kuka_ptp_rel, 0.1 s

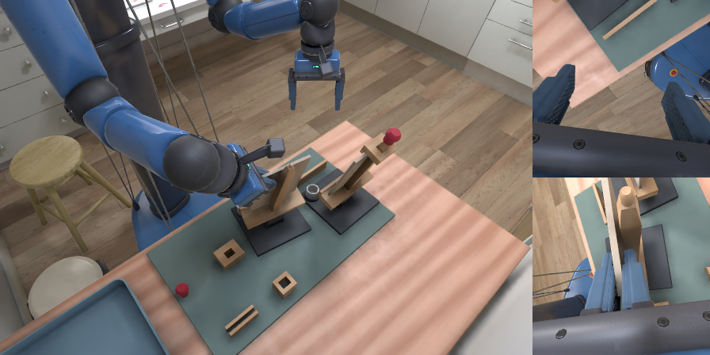R joints 7 10 100 42 -105 125, 504 -126 1030, 8 64 -77, 88 -40 -24, 10. L joints -11 4 115 1 -112 131, 455 142 1020, 11 -3 -99, -86 -50 -8, 94. Torso joints 817. Base. Camera 742 -450 1542, -37 51 -78, 81 59 0

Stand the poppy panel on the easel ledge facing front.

R: PTP_REL {A1 0.00, A2 -0.09, A3 -0.59, A4 -0.12, A5 0.49, A6 -0.46}
R: GRIP(0.2)
L: PTP_REL {A1 0.03, A2 0.03, A3 -0.06, A4 0.01, A5 0.02, A6 -0.02}
